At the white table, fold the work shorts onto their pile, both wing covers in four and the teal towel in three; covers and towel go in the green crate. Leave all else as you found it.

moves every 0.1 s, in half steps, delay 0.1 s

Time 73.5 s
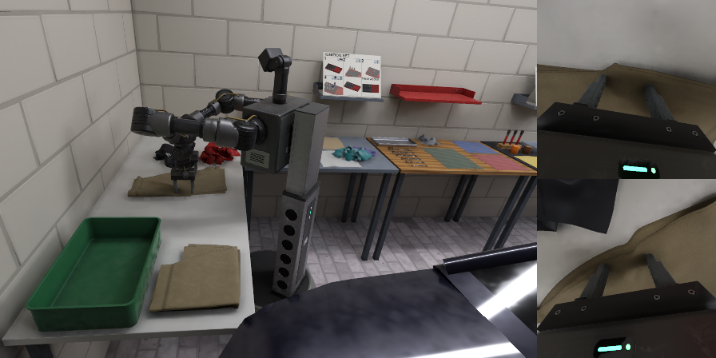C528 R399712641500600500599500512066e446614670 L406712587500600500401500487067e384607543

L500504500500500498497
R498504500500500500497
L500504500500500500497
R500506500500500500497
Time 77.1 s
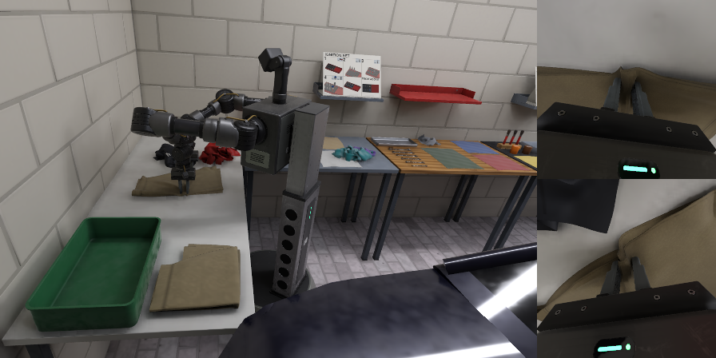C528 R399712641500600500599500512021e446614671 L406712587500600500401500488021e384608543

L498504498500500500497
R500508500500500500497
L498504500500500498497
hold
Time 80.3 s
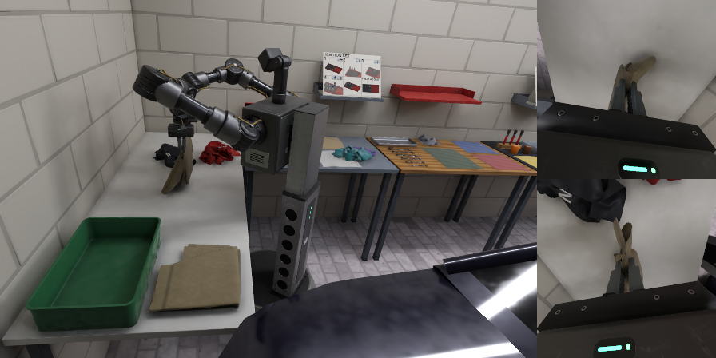C528 R399656643500600500599500513009e455574672 L406656589500600500401500487006e398567531

R504438510e524452482 L504438510
R504442510 L504444510e526462502
R504452508 L504454508e528460504
R502462508 L502462508e530460504
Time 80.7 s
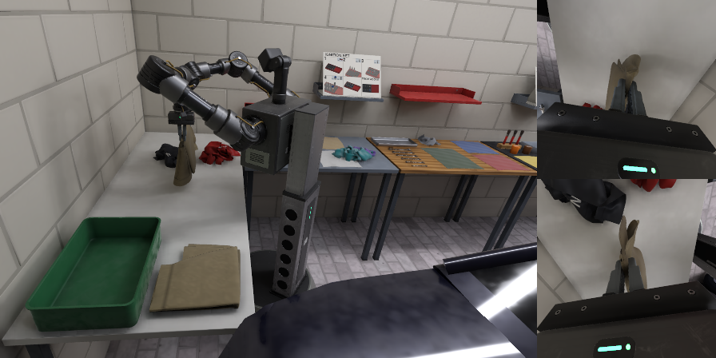C528 R400642645500600500599500513009e460565669 L407642592500600500401500487006e403559530

R502474506 L502472506e524472502
R500480502 L500480504
R500490500 L500490500
R500496500
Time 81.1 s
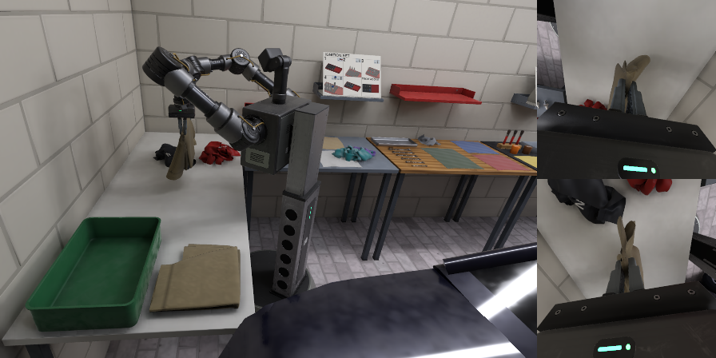C528 R400636647500600500599500513009e462562667 L407636593500600500401500487006e408553531

hold
hold
hold
hold
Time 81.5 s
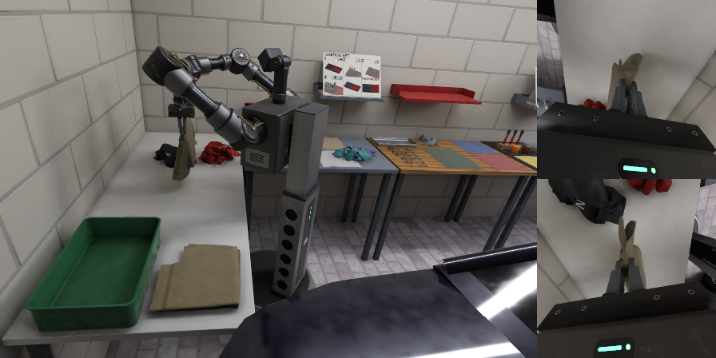C528 R400636646500600500599500513009e462562667 L407636593500600500401500487006e408553531

hold
hold
B495500500
B486500500
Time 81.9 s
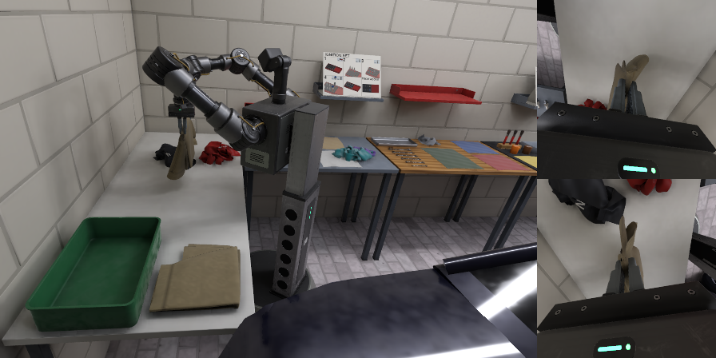C528 R400636646500600500599500513009e462562667 L407636593500600500401500487006e408553531

B474500500
B463500500
B453500500
B445500500
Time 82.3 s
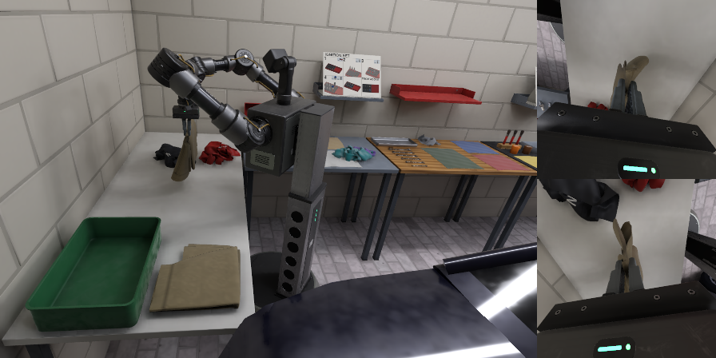C528 R408636642500600500599500513009e470562662 L415636589501600500401501487006e417553526

B438500500
B435500500
B433500500
B433500500
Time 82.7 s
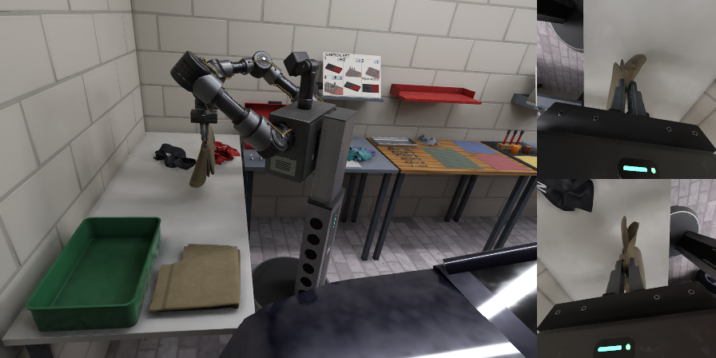C528 R431636630500600500599500513009e493562650 L437636577500600500401500487006e439553514

B437500500
B442500500
B448500500
B457500500
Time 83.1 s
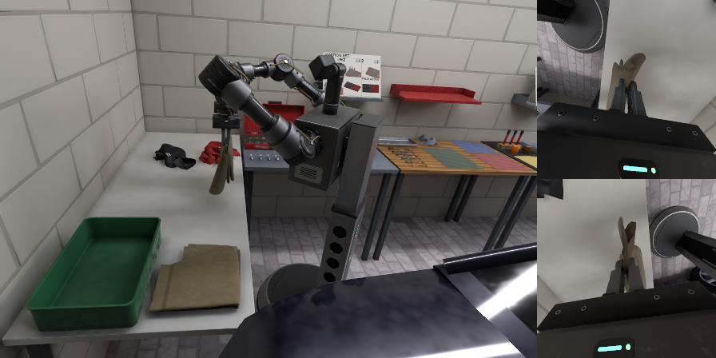C528 R455635617500600500599500513009e516562638 L462635563500600500401500487006e463553502

B468500500
B480500500
B491500500
B498500505
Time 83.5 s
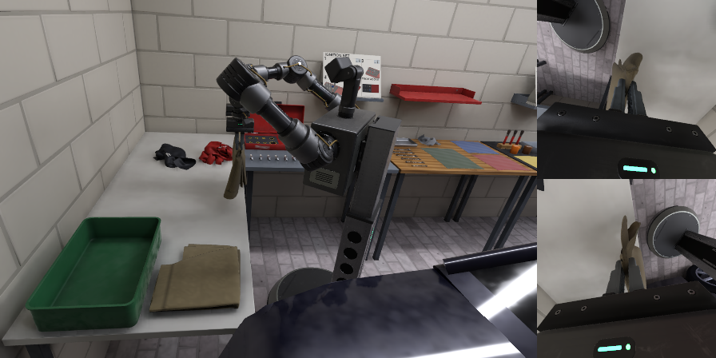C528 R468635610500600500599500513009e529562631 L475635556500600500401500487006e476553495

B500500514
B499500526
R504496494 B498500536
R504496492 L504496492 B497500546
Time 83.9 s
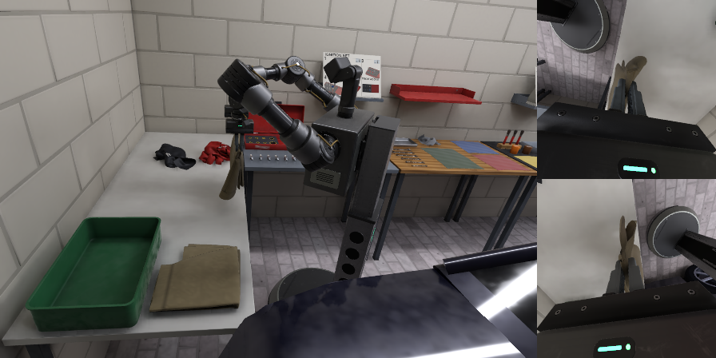C528 R466636606500600499599500516009e527562628 L475636553500600500401500484006e479553490

L502498494 B496500554
B496500562
R500500500 B496500569
R502498498500500500497 B495500575
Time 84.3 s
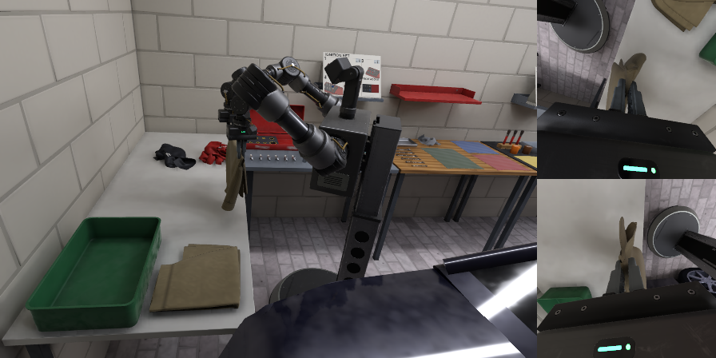C528 R462636585500600500595500531008e519562616 L479636533500600500405500469006e492553473

B495500577
L504498498 B494500581
B494500582
R500498502 L502498500 B495500582
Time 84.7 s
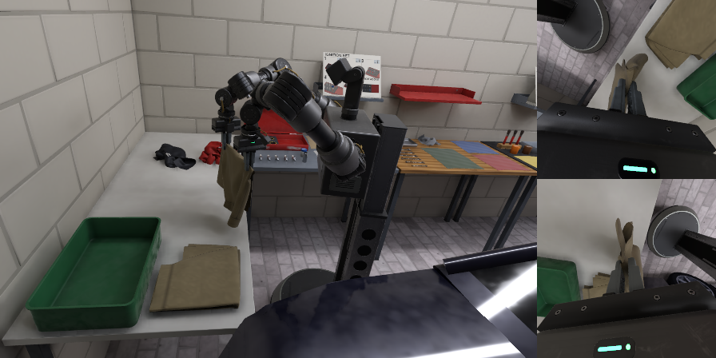C528 R461636553500600500585500552008e509562597 L489636507500600500415500448006e516553451

B495500581
R500498500500500500497 B495500577
B495500573
R502498502 L502498502 B495500567
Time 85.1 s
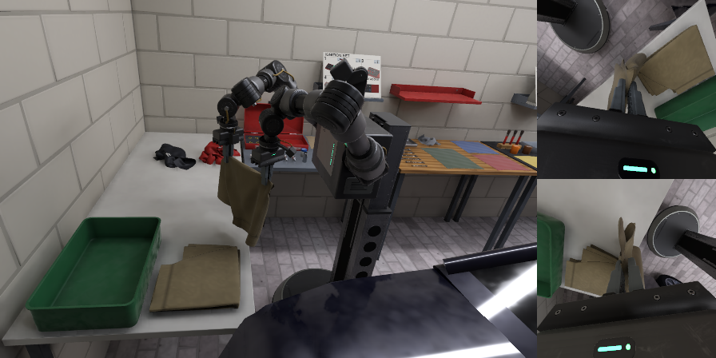C528 R468636521500600500571500571008e504562575 L506636483500600500429500429006e545553435

B495500560
B496500552
R498498504 B497500543
L498498502 B498500533
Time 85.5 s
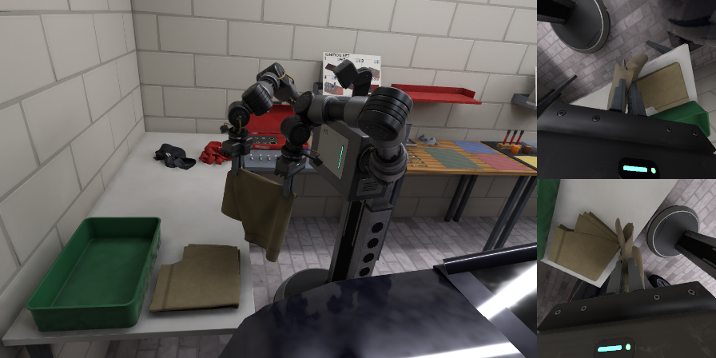C528 R479635499500600500557500582008e505562558 L523636468500600500443500418006e570553428

R498500504 B499500523
R498500504 L498498504 B499500511
B503500504
L498500504 B513500505
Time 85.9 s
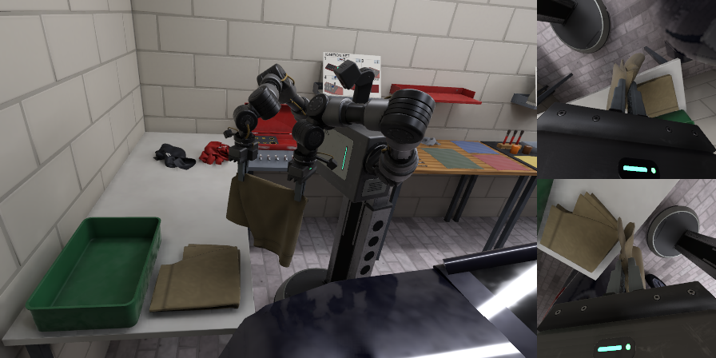C528 R484636490500600500551500586008e505562552 L530635463500600500449500414006e580553426

R498500502 B526500510
B539500514
B551501518
B558501522
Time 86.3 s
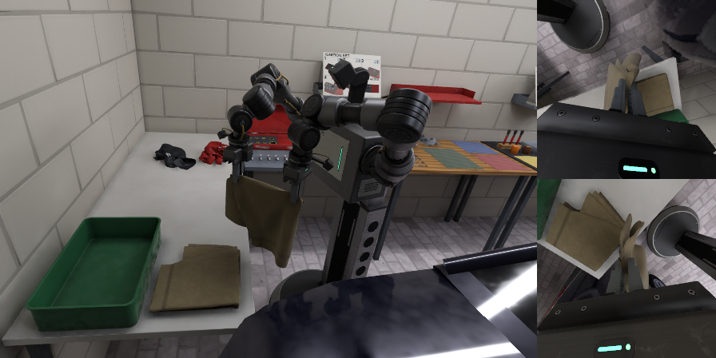C528 R477635484500600500548500588008e496562545 L525635458499600500452500412006e575553422

L498500496 B561501524
R502498500 B562501524
B559501524
B553501521
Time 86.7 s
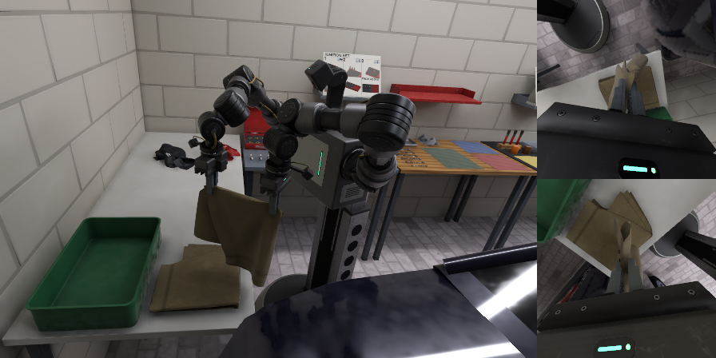C528 R459636463500600500542500591008e474562526 L508636440500600500458500409006e562553409

B544501518
L502498504 B530500512
B517500506
hold
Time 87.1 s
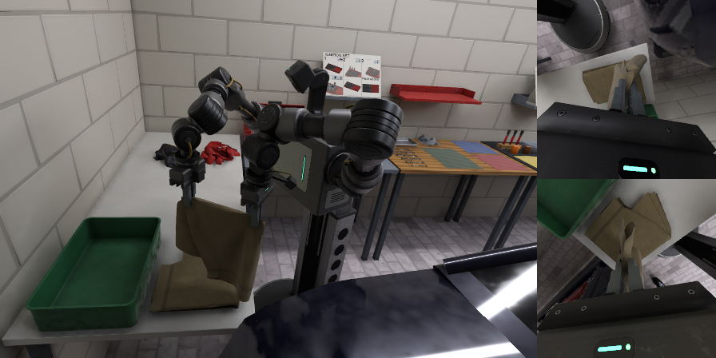C528 R446636446501600500537499593008e459562511 L496636426500600501463501407006e552553399

R506494508
hold
hold
hold
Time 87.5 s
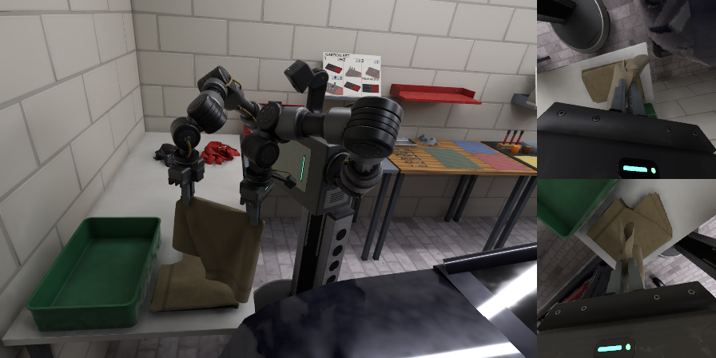C528 R447635447500600500537500593008e458562510 L497635427500600500463500407006e552553398

L498500498
hold
hold
hold
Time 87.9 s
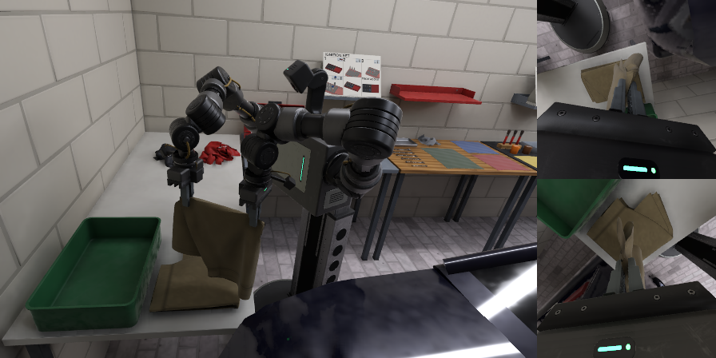C528 R446636446500600500537500593008e458562510 L496636426500600500463500407006e552553398

hold
hold
hold
hold
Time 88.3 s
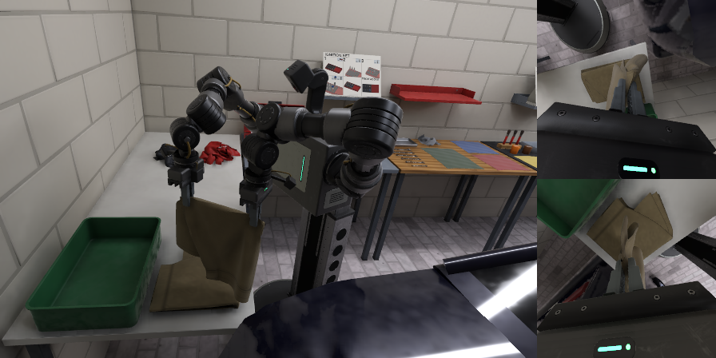C528 R446636446500600500537500593008e458562510 L497636426500600500463500407006e552553398

hold
hold
hold
hold
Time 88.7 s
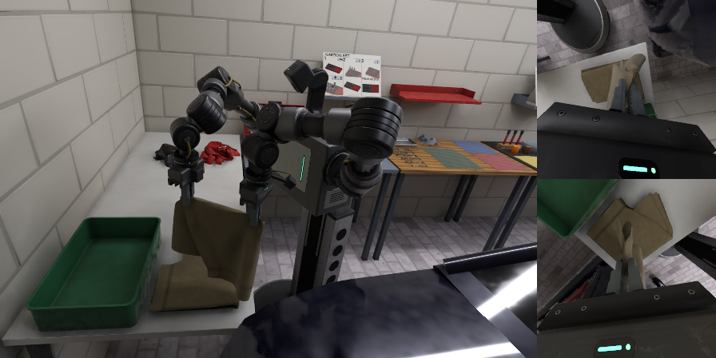C528 R446636446500600500537500593008e458562510 L497636427500600500463500407006e552553398

hold
hold
hold
hold
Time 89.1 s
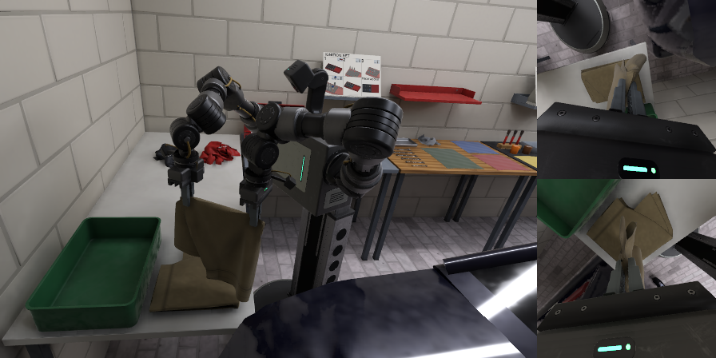C528 R446636446500600500537500593008e458562510 L497636426500600500463500407006e552553398

hold
hold
hold
hold
